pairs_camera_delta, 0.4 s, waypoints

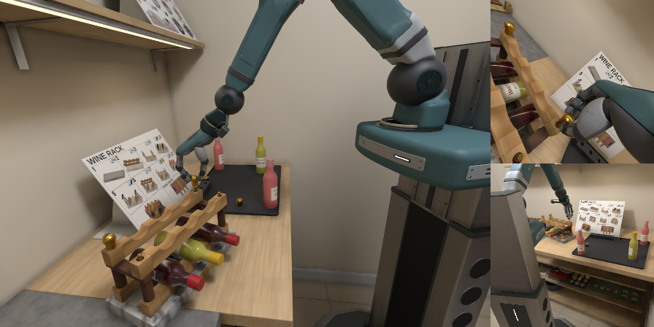R -144 38 691, 5 93 36, -100 2 8, 17, tips 15 31 124, 22 63 125, 4 62 124. Base. Camera 462, -4 -94 -34

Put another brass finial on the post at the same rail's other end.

position x=-1 y=+14 z=+7 rotation rx=-0.9 ry=+1.5 rz=+0.3 grip=-15 thumb thumb_x=+1 thumb_y=+11 thumb_z=-3 index index_x=-1 index_y=-8 index_z=-3 middle middle_x=+0 middle_y=-2 middle_z=-1 | base forward=+0 left=+0 turn_left=+0.0
